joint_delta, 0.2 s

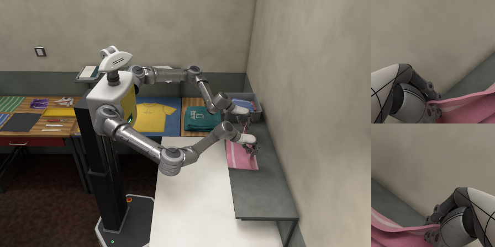R joints 73 42 -76 91 30 -54 73, 817 -80 436, 29 5 -96, 94 18 29, 0, tips 18 46 133, 28 57 136, 6 59 136, -11 51 132. L joints 70 47 -75 99 25 -66 84, 791 138 437, 30 1 -95, -95 -2 -30, 0, tips 18 -47 133, 31 -56 136, 7 -56 136, -11 -51 131. Torso joints 942. Base. Camera 649 -1256 1485, -13 79 -61, 99 16 0

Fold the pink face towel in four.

R475506505522455499525500t503528486i493483491m499490495 L483500498514469495516500t503471485i489518491m498511494r500500500 B500500500
